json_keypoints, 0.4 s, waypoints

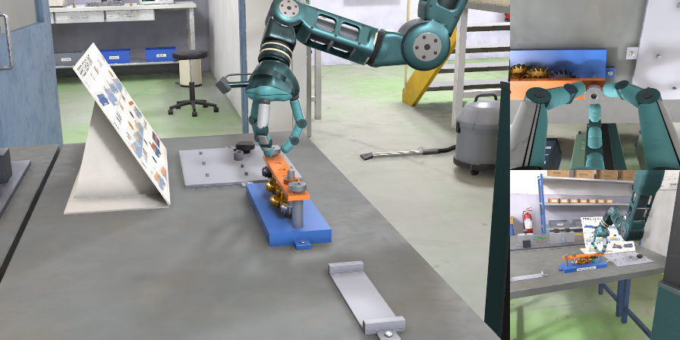R 480 -116 99, 0 -1 -100, -73 -68 1, 28, tips 0 -24 152, 19 11 151, -19 11 151. Camera 1050 1047 429, -40 -87 -28, -91 42 -2
{"arm": {"points": [480.5, -115.4, 219.0, 498.0, -99.8, 98.9, 462.9, -132.7, 99.1], "thumb": [0.0, -23.8, 151.8], "index": [18.7, 10.8, 150.8], "middle": [-18.8, 10.9, 151.2]}}

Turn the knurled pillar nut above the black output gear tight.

{"arm": {"points": [480.8, -116.1, 219.7, 484.5, -90.1, 99.7, 477.5, -141.7, 99.6], "thumb": [0.0, -24.7, 151.8], "index": [20.7, 11.8, 151.8], "middle": [-20.8, 11.9, 152.2]}}
